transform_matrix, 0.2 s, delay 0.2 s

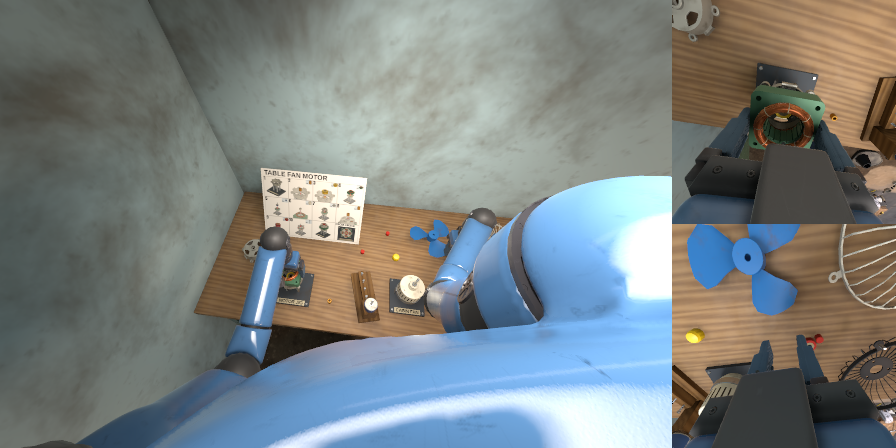R 325 -589 908, 0 0 -100, -42 -91 0, 36. L 449 19 956, 0 0 -100, -47 -88 0, 88. Base. Camera 96 -24 1757, 50 -19 -84, -35 -94 0
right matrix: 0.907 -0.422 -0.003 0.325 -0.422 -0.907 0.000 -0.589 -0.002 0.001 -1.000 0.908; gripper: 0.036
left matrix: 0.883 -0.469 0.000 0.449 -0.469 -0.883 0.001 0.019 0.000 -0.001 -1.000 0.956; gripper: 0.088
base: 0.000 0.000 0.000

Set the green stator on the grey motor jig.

right matrix: 0.907 -0.422 -0.002 0.324 -0.422 -0.907 0.000 -0.589 -0.002 0.001 -1.000 0.908
left matrix: 0.883 -0.469 0.001 0.448 -0.469 -0.883 0.002 0.019 0.000 -0.002 -1.000 0.949; gripper: 0.078
